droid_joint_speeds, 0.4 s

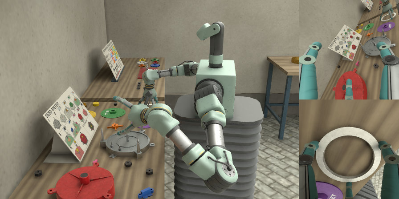R joints 54 66 -63 90 107 -101 -133, 457 -471 10, 0 -1 -100, -100 -9 0, 142, tips 0 -85 144, 73 42 145, -74 42 144. L joints -28 61 61 135 -87 68 -132, 364 340 333, 71 -64 -29, -69 -72 -11, 142, tips 0 82 147, 71 -41 147, -71 -41 147. Torso joints 370. Base. Camera 6 1424 844, 22 -90 -37, -97 -22 -3

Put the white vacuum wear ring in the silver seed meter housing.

[0.19, 0.05, -0.01, 0.15, 0.21, -0.26, 0.21, 0.03, 0.000, 0.000, 0.000, 0.000, 0.000, 0.000, 0.000, 0.000, 0.000, 0.00, 0.00, 0.00, 0.00, 0.00, 0.00, 0.00, 0.00, 0.000, 0.000, 0.000, 0.000, 0.000, 0.000, 0.000, 0.000, 0.000, 0.000, 0.000, 0.000, 0.000]
